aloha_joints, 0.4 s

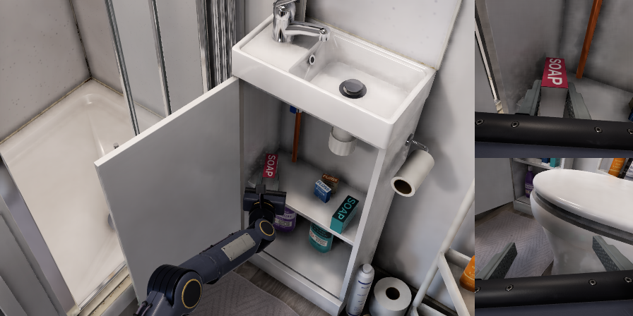R joints -17 53 -12 125 123 60 -13, 426 60 36, 37 87 -31, 93 -32 20, 110. L joints 55 68 13 34 41 -33 122, 515 885 53, 29 94 -18, 96 -29 0, 33. Torso joints 20. Camera 308 -80 1289, 8 65 -76, 99 -14 -1
[0.951, 1.180, 0.223, 0.600, 0.709, -0.572, 2.130, 0.30, -0.304, 0.931, -0.212, 2.177, 2.145, 1.048, -0.223, 1.00, 0.020]

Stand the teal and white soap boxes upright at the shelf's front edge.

[0.958, 1.169, 0.215, 0.629, 0.639, -0.556, 2.198, 0.00, -0.304, 0.932, -0.212, 2.177, 2.145, 1.049, -0.224, 1.00, 0.020]
